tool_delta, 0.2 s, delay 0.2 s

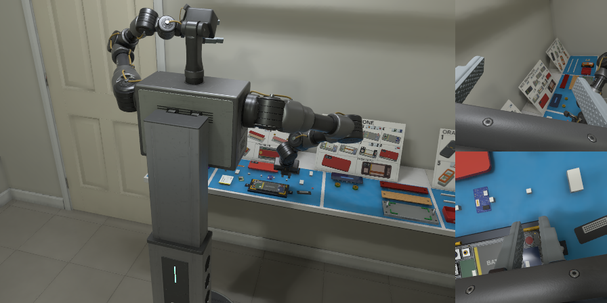R 310 961 1578, 13 86 49, 97 0 -26, 20. L -29 298 1600, 98 7 20, 15 42 -89, 110. Base. Camera 1033, 1 47 88, 100 -3 0

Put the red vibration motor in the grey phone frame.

R521596515501499500500 L500500500
